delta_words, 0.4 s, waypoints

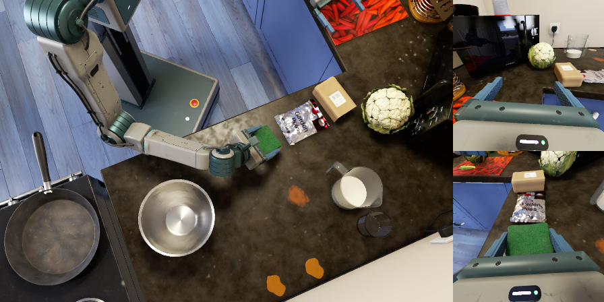R 128 1189 333, 67 57 47, 58 0 -82, 84. L 389 1126 725, 59 19 -79, -81 15 -57, 110. Camera 1243, 0 97 24, 100 0 0

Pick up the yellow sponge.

R right 32 up 38 near 1 tipaway 2 cw 6 tipright 11 close 2 L right 0
